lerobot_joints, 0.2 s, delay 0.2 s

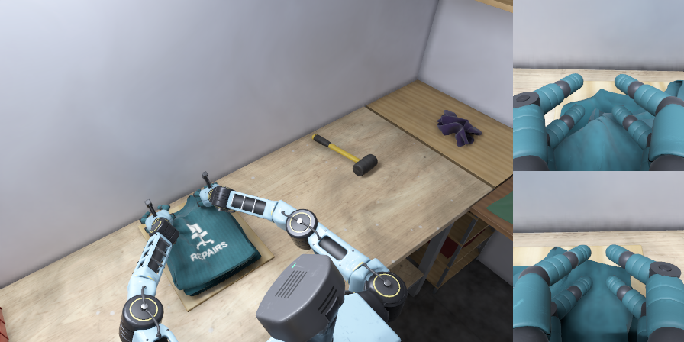R joints 88 2 -109 29 -110 36 -42, 800 -113 960, 78 -1 -62, -1 -100 1, 13, tips 19 -15 131, 19 15 131, -19 15 131, -19 -14 131. L joints 96 12 -114 52 -122 32 -20, 782 86 993, 83 -11 -54, -6 -99 11, 29, tips 18 23 131, 19 -22 131, -19 -23 131, -19 23 131. Torso joints 680. Base. Camera -151 232 2049, 61 -37 -71, -56 -83 -5
{"right_j1.pos": 88.0, "right_j2.pos": 1.8, "right_j3.pos": -109.2, "right_j4.pos": 29.0, "right_j5.pos": -110.4, "right_j6.pos": 36.3, "right_j7.pos": -42.2, "right_grip.pos": 12, "right_thumb_x.pos": 18.6, "right_thumb_y.pos": -14.6, "right_thumb_z.pos": 131.2, "right_index_x.pos": 18.6, "right_index_y.pos": 14.9, "right_index_z.pos": 131.1, "right_middle_x.pos": -18.6, "right_middle_y.pos": 15.5, "right_middle_z.pos": 131.1, "right_ring_x.pos": -18.6, "right_ring_y.pos": -14.3, "right_ring_z.pos": 131.2, "left_j1.pos": 95.5, "left_j2.pos": 11.9, "left_j3.pos": -114.2, "left_j4.pos": 52.5, "left_j5.pos": -121.8, "left_j6.pos": 32.3, "left_j7.pos": -19.9, "left_grip.pos": 26, "left_thumb_x.pos": 18.4, "left_thumb_y.pos": 23.1, "left_thumb_z.pos": 131.0, "left_index_x.pos": 18.6, "left_index_y.pos": -22.4, "left_index_z.pos": 131.1, "left_middle_x.pos": -18.6, "left_middle_y.pos": -22.6, "left_middle_z.pos": 131.2, "left_ring_x.pos": -18.6, "left_ring_y.pos": 22.8, "left_ring_z.pos": 131.1, "t1.pos": 679.6, "forward.pos": 0.0, "left.pos": 0.0, "turn_left.pos": 0.0}

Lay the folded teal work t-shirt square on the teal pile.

{"right_j1.pos": 87.6, "right_j2.pos": 1.4, "right_j3.pos": -109.1, "right_j4.pos": 28.0, "right_j5.pos": -110.2, "right_j6.pos": 36.0, "right_j7.pos": -42.9, "right_grip.pos": 12, "right_thumb_x.pos": 18.6, "right_thumb_y.pos": -14.8, "right_thumb_z.pos": 131.3, "right_index_x.pos": 18.6, "right_index_y.pos": 15.1, "right_index_z.pos": 131.3, "right_middle_x.pos": -18.6, "right_middle_y.pos": 20.7, "right_middle_z.pos": 132.4, "right_ring_x.pos": -18.6, "right_ring_y.pos": -14.7, "right_ring_z.pos": 131.5, "left_j1.pos": 95.7, "left_j2.pos": 12.4, "left_j3.pos": -114.3, "left_j4.pos": 53.8, "left_j5.pos": -122.5, "left_j6.pos": 32.7, "left_j7.pos": -19.0, "left_grip.pos": 29, "left_thumb_x.pos": 18.4, "left_thumb_y.pos": 24.4, "left_thumb_z.pos": 131.0, "left_index_x.pos": 18.6, "left_index_y.pos": -24.2, "left_index_z.pos": 131.2, "left_middle_x.pos": -18.6, "left_middle_y.pos": -24.3, "left_middle_z.pos": 131.2, "left_ring_x.pos": -18.6, "left_ring_y.pos": 24.3, "left_ring_z.pos": 131.1, "t1.pos": 679.4, "forward.pos": 0.0, "left.pos": 0.0, "turn_left.pos": 0.0}
